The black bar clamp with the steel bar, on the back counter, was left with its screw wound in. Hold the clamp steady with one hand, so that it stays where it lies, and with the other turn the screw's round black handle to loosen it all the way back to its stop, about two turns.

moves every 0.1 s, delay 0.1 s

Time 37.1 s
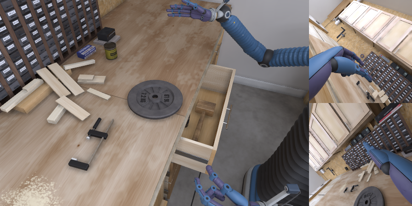C545 R541615493453505412413479546031t562620584i527660611m504672617r482663612e679699544 L531639312434485573570522568027t516491644i515434642m506465580r491469570e659749297

R502498503 Lt499496500r500500496
L502498501t499498500m500500496r500499497
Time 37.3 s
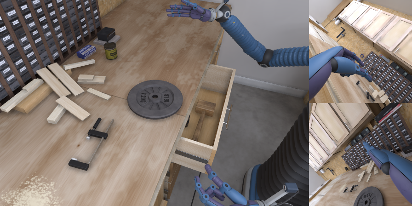C545 R541615494453504412413479546031t562620584i527660611m504672617r482663612e679698544 L531639313434485574570522568023t516489645i515437641m507464578r492468567e658749298

Lt499498500m500500496r500499497
R500498497 L501498501t499497500r500499498
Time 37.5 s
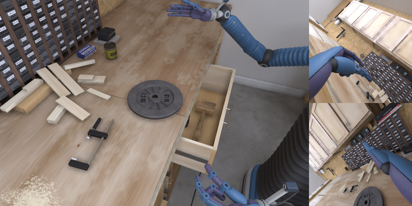C545 R541615494453504412414479546031t562620584i527660611m504672617r482663612e679698544 L531639313434485574570522568022t516488645i515437641m506464576r491468565e658749298

R494500491503500499500 L498495512t499500500i500496501m500502504r500501505
R487503483506499499500 L495492525t499497500r500501506
